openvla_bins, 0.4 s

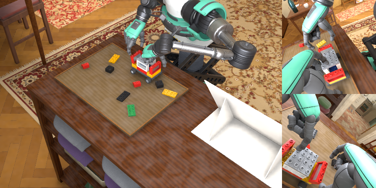R -24 -211 1669, 1 71 70, -68 52 -52, 45, tips 14 6 121, 15 89 122, 7 43 74, -10 40 66, -21 39 60. L 70 -149 1598, 23 53 82, 76 43 -49, 48, tips 15 -4 124, 15 -90 125, 6 -43 75, -10 -40 66, -21 -39 60. Base. Camera 1969, -1 -71 -70

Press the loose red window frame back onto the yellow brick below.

129 142 143 128 129 129 120 128 128 127 128 127 126 128 128 128 128 128 128 128 128 128 127 134 135 128 128 128 126 128 128 128 128 128 128 128 128 128 128 128 128 128 128 128 128 128 128
